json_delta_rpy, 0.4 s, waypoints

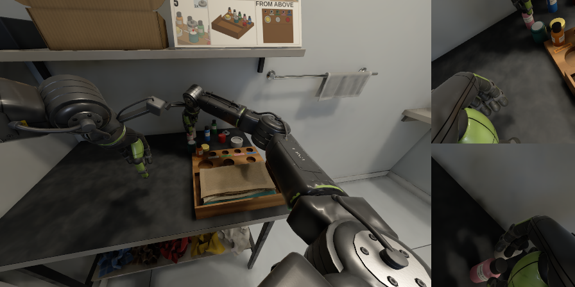R 684 -278 83, 0 0 -100, 98 -19 0, 36, tips 15 21 124, 24 72 126, 6 72 125, -10 40 66, -22 39 60. L 439 -46 160, -16 -6 -99, -96 25 14, 46, tips 15 -16 124, 21 -77 125, 4 -78 125, -13 -78 122, -28 -80 109. Base. Head -33 35. Camera 96 -50 442, 68 -45 -58, -55 -84 0

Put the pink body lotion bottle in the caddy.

{"right": {"position": {"x": 0.0, "y": -0.2, "z": -0.4}, "rotation": {"roll": -0.1, "pitch": -0.1, "yaw": -0.6}, "grip": 0.26, "thumb": {"thumb_x": 0.0, "thumb_y": 5.0, "thumb_z": 0.0}, "index": {"index_x": 0.0, "index_y": -6.0, "index_z": 0.0}, "middle": {"middle_x": 0.0, "middle_y": -5.0, "middle_z": 0.0}, "ring": {"ring_x": 0.0, "ring_y": 0.0, "ring_z": -0.4}, "little": {"little_x": 0.1, "little_y": 0.0, "little_z": 0.0}}, "left": {"position": {"x": 0.1, "y": -0.3, "z": 0.0}, "thumb": {"thumb_x": 0.1, "thumb_y": 0.3, "thumb_z": 0.1}, "index": {"index_x": -0.1, "index_y": -0.7, "index_z": -0.6}, "middle": {"middle_x": 0.0, "middle_y": -0.4, "middle_z": 0.1}, "ring": {"ring_x": -0.2, "ring_y": 0.4, "ring_z": 0.1}, "little": {"little_x": -0.2, "little_y": 0.6, "little_z": 0.2}}, "head": {"pan": 0.1, "tilt": 0.0}}
